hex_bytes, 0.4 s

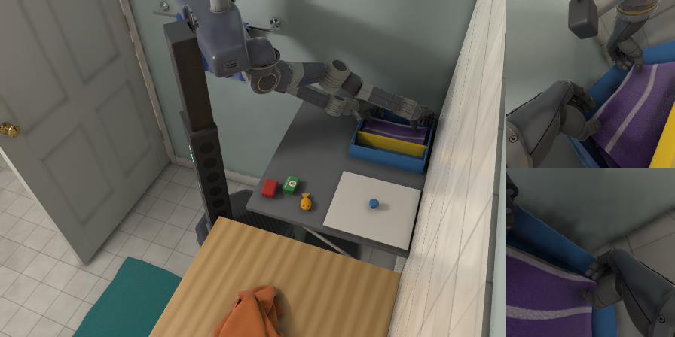R 593 1223 1325, 26 97 0, 61 -16 78, 26, tips 15 26 124, 21 68 125, 4 67 125, -12 68 121, -27 69 109. L 436 1224 1395, 46 88 12, -76 46 -45, 26, tips 15 -26 124, 21 -67 125, 4 -68 125, -13 -68 122, -27 -70 109. Base. Camera 1275, -5 73 68, 100 7 0

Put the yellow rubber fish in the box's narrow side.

7817285757F57EF869BA780080080080080080080080080080080080080080080083678B5867CD814831BAD800800800800800800800800800800800800800800800800800800
